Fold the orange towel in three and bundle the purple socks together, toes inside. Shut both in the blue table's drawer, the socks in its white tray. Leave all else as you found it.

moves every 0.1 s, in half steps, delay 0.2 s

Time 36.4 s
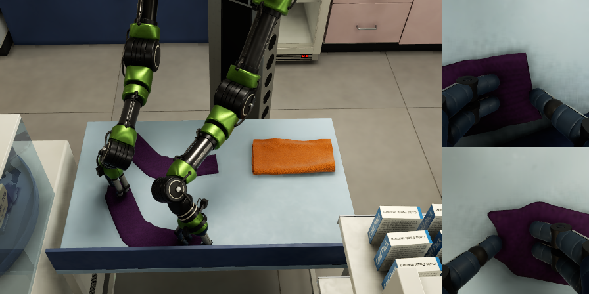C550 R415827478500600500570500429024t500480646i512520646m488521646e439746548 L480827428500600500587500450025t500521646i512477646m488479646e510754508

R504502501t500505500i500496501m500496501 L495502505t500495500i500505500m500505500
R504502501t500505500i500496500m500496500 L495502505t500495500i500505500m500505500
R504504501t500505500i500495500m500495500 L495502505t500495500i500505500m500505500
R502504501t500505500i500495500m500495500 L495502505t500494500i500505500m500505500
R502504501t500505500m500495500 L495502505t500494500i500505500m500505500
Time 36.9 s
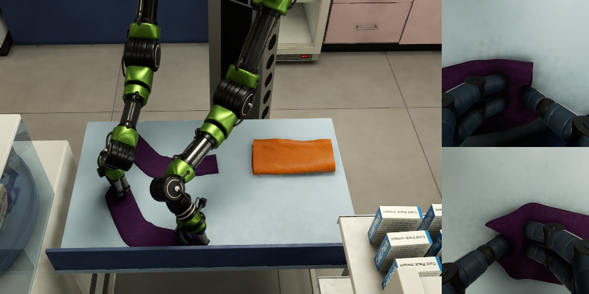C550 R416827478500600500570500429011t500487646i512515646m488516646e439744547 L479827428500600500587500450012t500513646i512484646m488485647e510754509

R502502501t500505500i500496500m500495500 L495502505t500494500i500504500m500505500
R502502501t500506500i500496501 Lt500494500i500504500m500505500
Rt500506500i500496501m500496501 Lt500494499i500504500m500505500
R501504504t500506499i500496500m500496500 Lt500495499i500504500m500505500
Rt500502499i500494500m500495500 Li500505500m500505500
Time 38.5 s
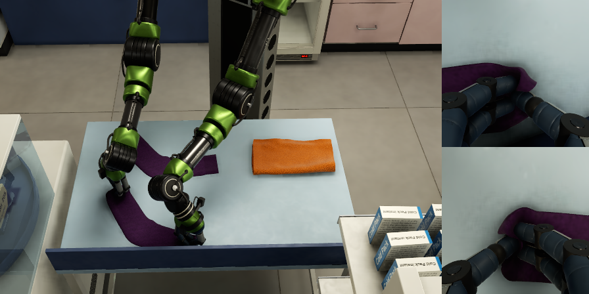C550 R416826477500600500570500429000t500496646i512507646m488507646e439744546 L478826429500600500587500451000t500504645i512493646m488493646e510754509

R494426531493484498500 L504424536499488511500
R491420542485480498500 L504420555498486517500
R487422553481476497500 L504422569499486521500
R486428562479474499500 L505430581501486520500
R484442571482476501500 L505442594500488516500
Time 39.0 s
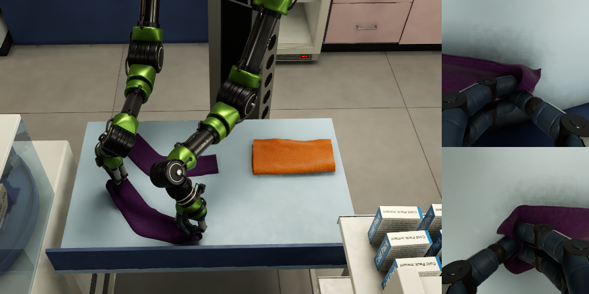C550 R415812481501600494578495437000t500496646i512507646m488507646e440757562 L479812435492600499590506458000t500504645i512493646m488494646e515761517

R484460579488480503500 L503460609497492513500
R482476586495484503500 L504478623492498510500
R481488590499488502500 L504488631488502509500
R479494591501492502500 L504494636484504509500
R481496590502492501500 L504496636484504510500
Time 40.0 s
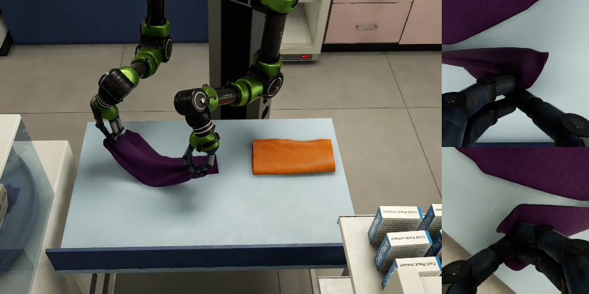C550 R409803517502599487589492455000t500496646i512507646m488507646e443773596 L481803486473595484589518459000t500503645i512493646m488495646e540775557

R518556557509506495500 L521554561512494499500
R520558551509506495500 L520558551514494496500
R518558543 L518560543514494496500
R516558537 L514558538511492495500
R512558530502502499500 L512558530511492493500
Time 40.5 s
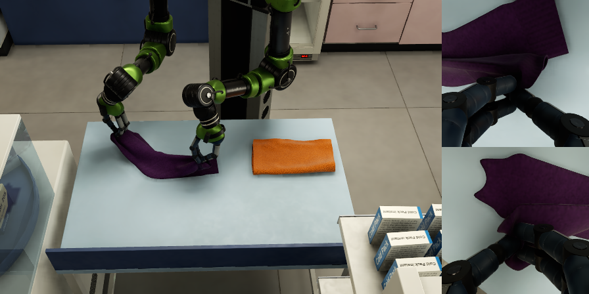C550 R412814529505600493587492451000t500496646i512507646m488507646e445775607 L486814499475596490591520464000t500503645i512493646m488495646e549775564

R511552524 L508550523511492493500
R506534515 L506534515
hold
R501504504
hold
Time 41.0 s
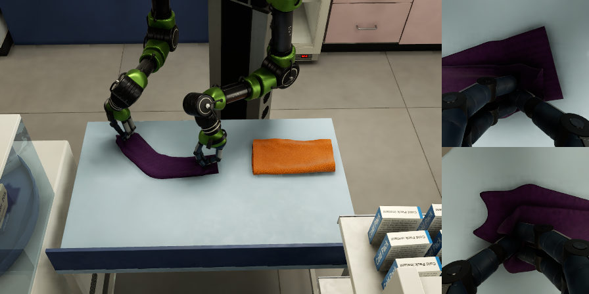C550 R414824533505600494587492451000t500496646i512507646m488507646e447775612 L487824504479598495594518470000t500503645i512493646m488496646e550774565

hold
Lm500515491
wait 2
R502498499 L504500501t500482488i500516492m500510494
R502496499 L509500502t500499496i500502497m500495499
R505490497501498502500 L519500503t500517501i500488501m500484502
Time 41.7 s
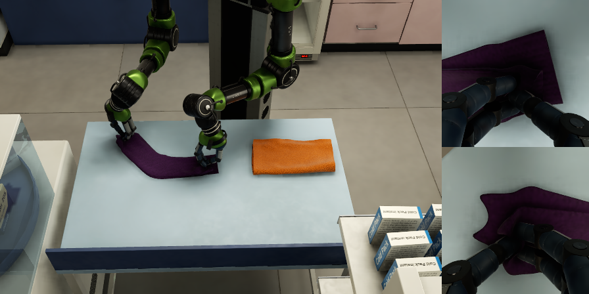C550 R414824534505600494587492451000t500496646i512507646m488507646e447775612 L488824504479598496594518470000t500503644i512492646m488498644e550774565

R511480493501496504500 L533498506t500519502i500485501m500483502
R519470487502492506500 L547494504t500522503i500484502m500483503
R530462480504490507500 L558490501t500511501i500492501m500490501
R540458471503484512500 L561476488t500504500i500498500
R546458465502478516500 L558458470
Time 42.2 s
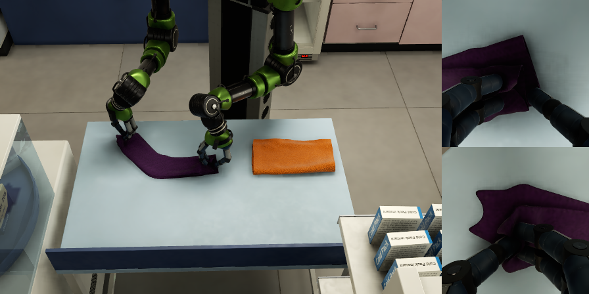C550 R417820531503600495589495454000t500496646i512507646m488507646e447775610 L495823504479598496593519470030t500525646i512477647m488479647e554774569

R554460461503474518500 L556442454t500499500
R557460458501470518500 L557432443
R559468457503470518500 L571436450502502499500
R561478457507472517500 L594448464506504498500
R561494457510476516500 L618462483508504500500
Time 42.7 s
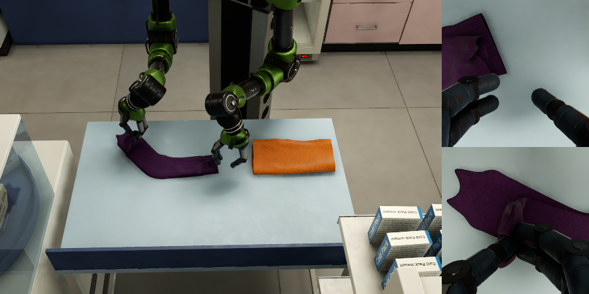C550 R428811522491599497595508471000t500496646i512507646m488507646e448774604 L507812494479598496593519470030t500524646i512477647m488477647e550774571

R560510455514478515500 L634474497508506500500
R558524455516482514500 L642482505510506499500
R556534456518486512500 L645486508510506499500
R555538458518490512500 L647486508510506499500
R553538459520490511500 L647486508510506499500
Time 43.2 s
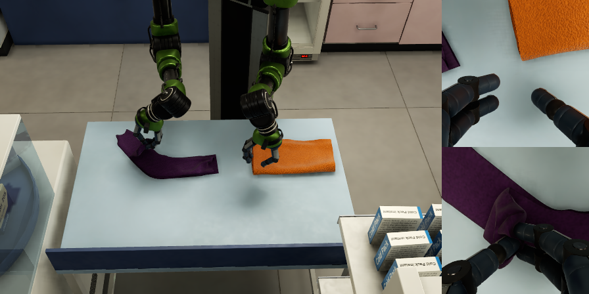C550 R441815511478597506597522489000t500496646i512507646m488507646e452772592 L538806492477597505592523467030t500524646i512477647m488477647e545773576

R548536462520492511500 L647484506510506499500
R543530468517492510500 L645486506510506499500
R531522477510494506500 L612488507508506498500
R518510489505496503500 L564492507
L524496506
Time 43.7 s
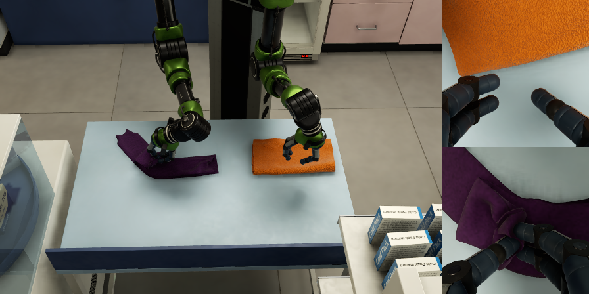C550 R450821504471594517595530498000t500496646i512507646m488507646e459766577 L567803492477596513590526465030t500524646i512477647m488477647e539774569

hold
hold
hold
R504494499t500525484i500481491m500482491
R508490498t500510492i500494496m500495496
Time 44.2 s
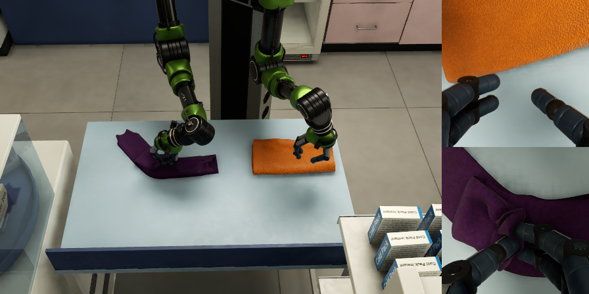C550 R450822504471594517595530498000t500496646i512507646m488507646e459765576 L569803492478597513590525464030t500524646i512477647m488477647e539775568

R515484494497498497500t500485499i500515500m500515500
R520480490494498493500t500475500i500526501m500524501 L499498502
R522468490490496486500t500471501i500528501m500528501
R515458494485496483500t500479501i500517501m500517501
R488456509482500480500t500490500i500506500
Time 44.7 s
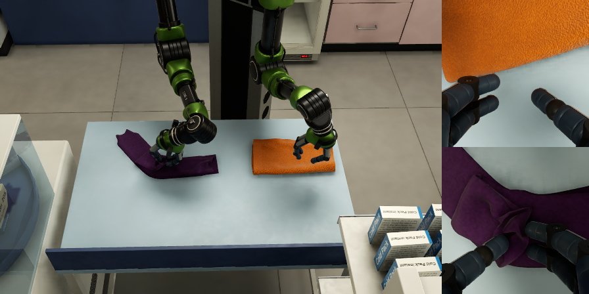C550 R454817501475596513597525499043t500471645i512531647m488530646e460765576 L569803492478597513590525464030t500524646i512477647m488477647e539775568

R456464529482508480500
R420478549483518482500
R394492562485526483500
R382502569490532484500
R379506572493534483500
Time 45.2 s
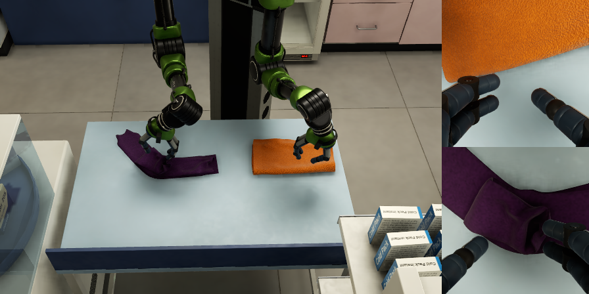C550 R444812508488599503599512489052t500465645i512534647m488534647e453771588 L569803492478597513590525464030t500524646i512477647m488477647e539775568

R385510573496534485500
R396514576497530488500
R416520579498524492500
R432526585499518496500
R445532587499514498500
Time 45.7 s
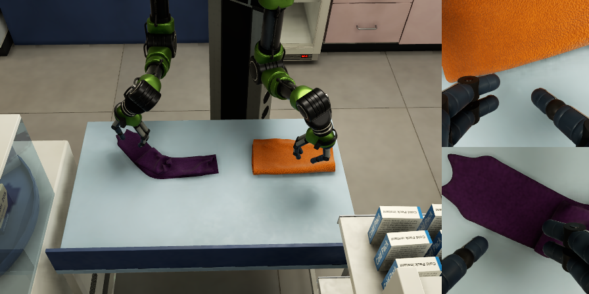C550 R419815525500600500594500465052t500465645i512534647m488534647e446774602 L568803492478597513590525464030t500524646i512477647m488477647e539775568

R452532583500512500500
R468522558
R484512531
hold
hold
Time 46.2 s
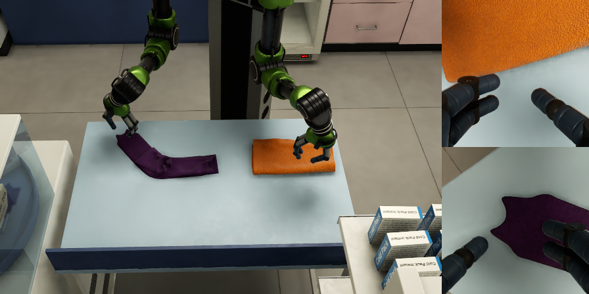C550 R412820538500600499591499459052t500465645i512534647m488534647e447775614 L568803492478597513590525464030t500524646i512477647m488477647e539775568

hold
hold
R507512504500502500500t500505500i500495500m500495500
R512526505500504500500
R512534505t500505500i500495500m500495500
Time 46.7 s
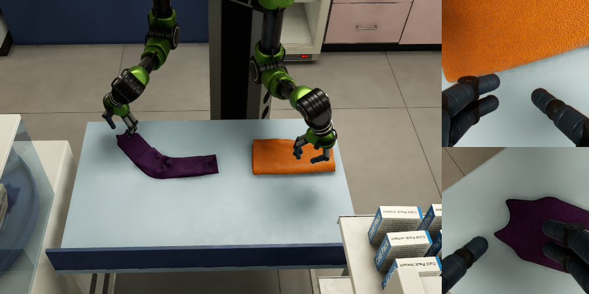C550 R412821538500600500591500458051t500466645i512533647m488533647e447775614 L568803492478597513590525464030t500524646i512477647m488477647e539775568

R509532502t500505500i500494500m500495500
R506522500500502500500t500505500i500494500m500495500
R506512500t500505500i500494500m500495500
R506504500t500505500i500494500m500495500
R506502500t500505500i500495500m500495500
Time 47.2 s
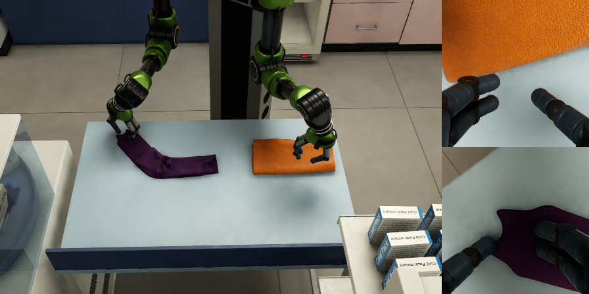C550 R414826538500600500590500457035t500474645i512525647m488526647e447775615 L568803492478597513590525464030t500524646i512477647m488477647e539775568

R504502501t500505500i500495500m500495500
R504502501t500505500i500495500m500495500
R504502501t500505500i500495500m500495500
R504502501t500505500i500495500m500495500
R504502499t500505500i500495500m500495500
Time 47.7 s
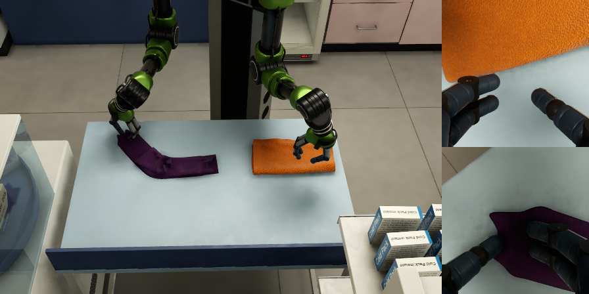C550 R415826538500600500590500457020t500481645i512518647m488519646e447775615 L569803492478597513590525464030t500524646i512477647m488477647e539775568

R504502499t500505500i500495500m500495500
R506502498t500505500i500495500m500495500
R506502500t500505500i500495500m500496500
R506502500t500505500i500496500m500496500
R504502501t500505500i500496500m500496500
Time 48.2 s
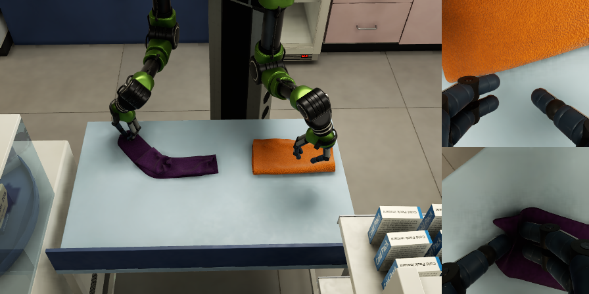C550 R417826537500600500590500457005t500489645i512510646m488512646e447775614 L569803492478597513590525464030t500524646i512477647m488477647e539775568

R504502501t500505500i500496500m500496500
Rt500505500i500496500m500496500
Rt500505500i500496500m500496500
Rt500506499i500495500m500496500
Rt500502499i500495500m500495500
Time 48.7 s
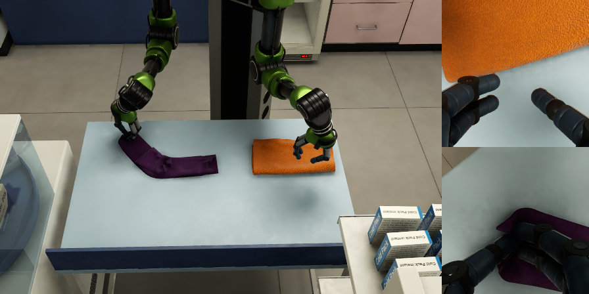C550 R418826537500600500590500457000t500494647i512507647m488508647e447775614 L569803492478597513590525464030t500524646i512477647m488477647e539775568

Ri500499500m500494500
Rm500494499
Rt500508497i500495498m500496498
Rt500518491i500487494m500488494
Rt500527484i500480490m500481490
R501500502501500502500t500529481i500477488m500479488
R509486494503496503500t500528482i500478488
R519466485503494505500
R530450473504488507500
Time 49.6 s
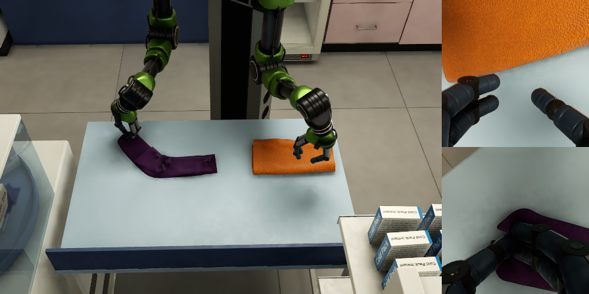C550 R418826536499600500590501457000t500495646i512505647m488504646e447775614 L568803492478597513590525464030t500524646i512477647m488477647e539775568

R541442466503484510500
R545438461500478515500
R549438458496474516500
R552444455496470516500
R555454452498470517500
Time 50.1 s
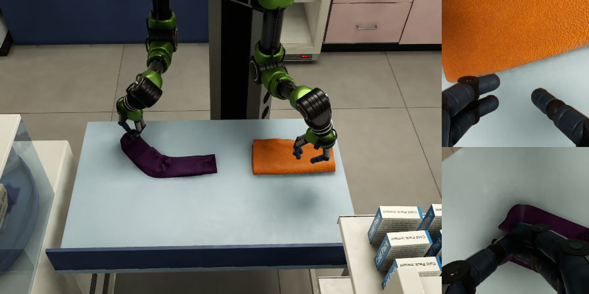C550 R425816530492600501594508467000t500495646i512505647m488504646e448775608 L568803492478597513590525464030t500524646i512477647m488477647e539775568

R559474449504474515500
R561494444510478514500
R561516444514482513500
R561530444515486510500
R558540447517490510500
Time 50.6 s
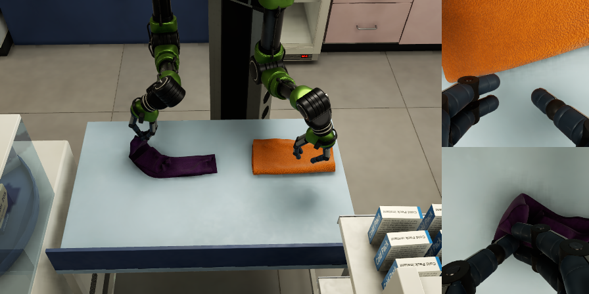C550 R438810517479598502597521488000t500495646i512505647m488504646e451773597 L569803492478597513590525464030t500524646i512477647m488477647e539775568

R557542449519492509500
R551540453519494509500
R545534459515496508500
R530522473510498506500
hold
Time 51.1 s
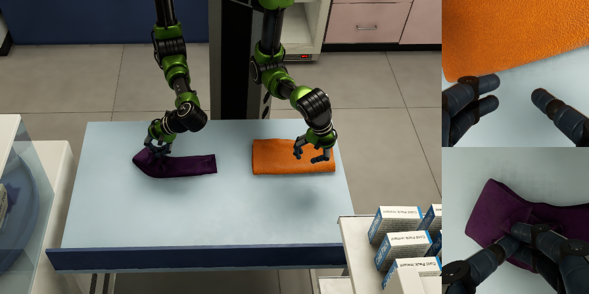C550 R449818506471595515596529497000t500495646i512505647m488504646e458767580 L569803492478597513590525464030t500524646i512477647m488477647e539775568

hold
hold
hold
hold
R502494501498498499500t500522486i500484491m500485491
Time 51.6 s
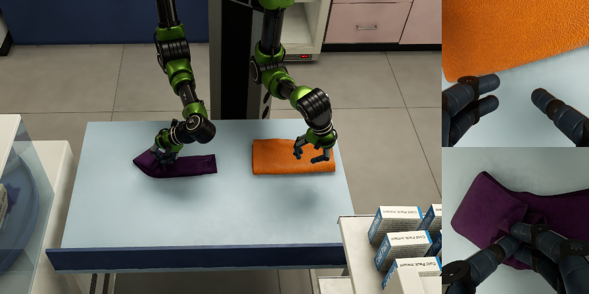C550 R451820504470594516595530498000t500495645i512505646m488504646e459766577 L569803492478597513590525464030t500524646i512477647m488477647e539775568

R506488498498496499500t500499497i500505499m500506499
R513482494495494495500t500476501i500527501m500523501
R518478491493496489500t500462501i500533501m500538501
R517472493487500483500t500465501i500529501m500534501
R510466497484504478500i500519499m500520499
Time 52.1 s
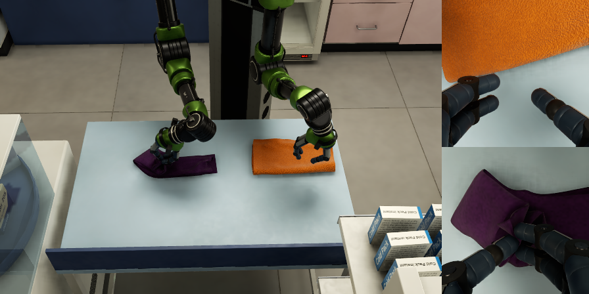C550 R452818503472595514596529500016t500484645i512518647m488516646e460766578 L569803492478597513590525464030t500524646i512477647m488477647e539775568

R486470508478510473500i500509499
R463478518476518471500
R442490530478526471500m500501500
R433498535480530470500
R431506537484534471500
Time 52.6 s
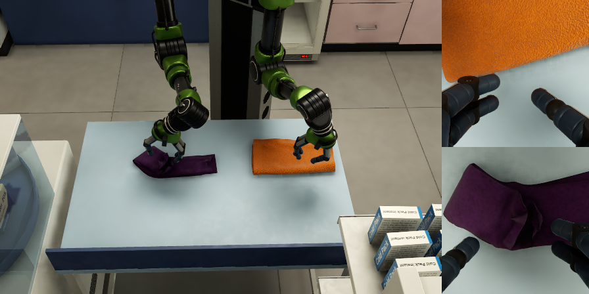C550 R450812504491600499599509488070t500456645i512543647m488543646e454770586 L569803492478597513590525464030t500524646i512477647m488477647e539775568

R431510537488534472500
R435522534494528477500
R440530533498522484500
R461526523
R479514514499506496500
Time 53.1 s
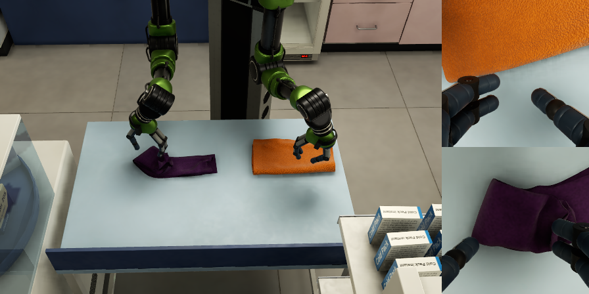C550 R436816511509599491593488466070t500456645i512543647m488543646e448773595 L569803492478597513590525464030t500524646i512477647m488477647e539775568

hold
R499500502
hold
hold
R505516503t500505500i500495500m500495500
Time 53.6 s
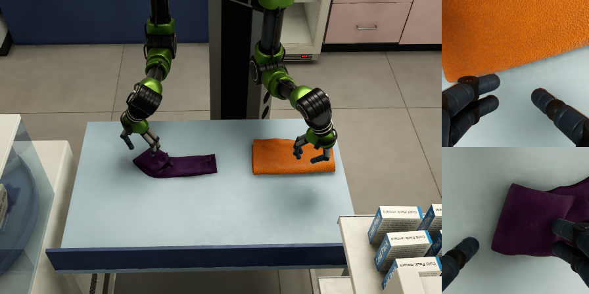C550 R433818513511599490592486464070t500456645i512543647m488543646e447773597 L569803492478597513590525464030t500524646i512477647m488477647e539775568

R509532504501500502500
R509540504t500505500i500495500m500495500
R507538504t500505500i500495500m500495500
R505528503t500505500i500495500m500495500
R502518501t500505500i500495500m500495500
R502508501t500505500i500495500m500495500
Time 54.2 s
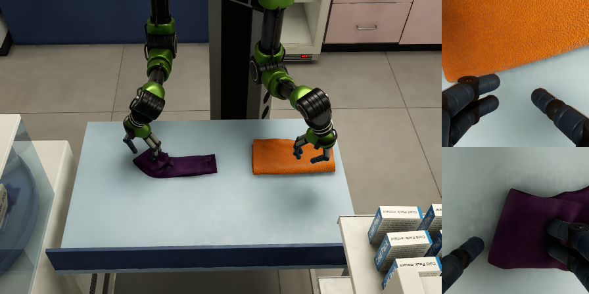C550 R435824513510599491592487464057t500462645i512536647m488537646e447773598 L569803492478597513590525464030t500524646i512477647m488477647e539775568

R502502501t500505500i500495500m500495500
R504502501t500505500i500495500m500495500
Rt500505500i500495500m500495500
R502500501t500505500i500495500m500495500
R502500501t500505500i500495500m500495500
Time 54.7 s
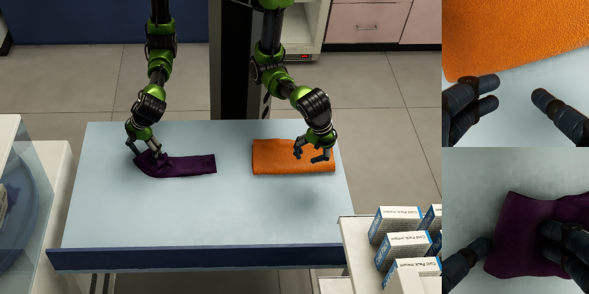C550 R436826513510599491592487464043t500470645i512530647m488530647e447773598 L569803492478597513590525464030t500524646i512477647m488477647e539775568

R502500501t500505500i500495500m500495500
R502500501t500505500i500495500m500495500
R502500501502500499500t500505500i500495500m500495500
R502502501t500505500i500495500m500495500
R502502501t500505500i500494500m500495500
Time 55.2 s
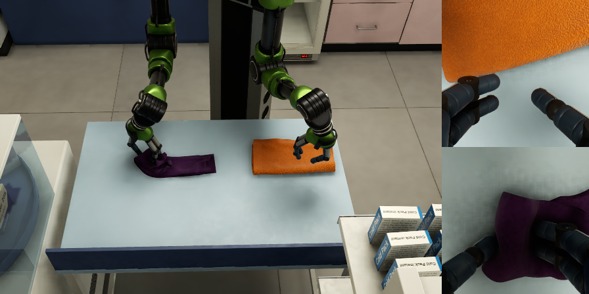C550 R436826512510599491592487464030t500477645i512525647m488525647e448773597 L569803492478597513590525464030t500524646i512477647m488477647e539775568

R502502501t500505500i500494500m500494500
R502500501t500505500i500494500m500494500
Rt500505500i500494500m500494500
R502502501t500505500i500494500m500494500
Rt500505500i500493500m500493500
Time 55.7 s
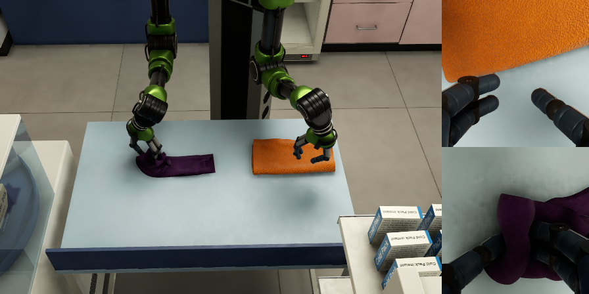C550 R437826512511599491592487464019t500483646i512520647m488519647e448773597 L569803492478597513590525464030t500524646i512477647m488477647e539775568

R502502501t500506500i500493499m500493499
Rt500506500i500492499m500493499
R501504502t500507499i500497499m500492499
R501504502t500502499
Rt500508497i500493498m500494498
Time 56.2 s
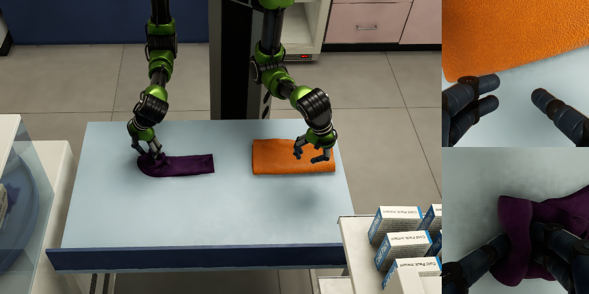C550 R438825512511599491592487464009t500488647i512516647m488514648e448773596 L569803492478597513590525464030t500524646i512477647m488477647e539775568

R501504502t500518491i500485494m500486493
Rt500527485i500478491m500479490
Rt500528483i500477489m500477489
hold
Rt500526484
Ri500478490
hold
R507492502499496504500
R520474499500492508500
R538452496499484513500
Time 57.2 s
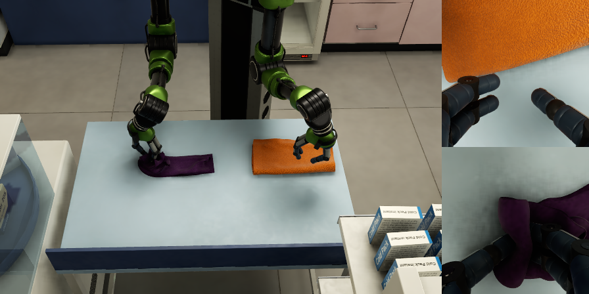C550 R438825512510599491593488465004t500492645i512513646m488513647e448773596 L569803492478597513590525464030t500524646i512477647m488477647e539775568

R552434492500478516500
R561426494499472519500t500525485
R566422492496466522500
R570426491494462524500
R572434491495462526500
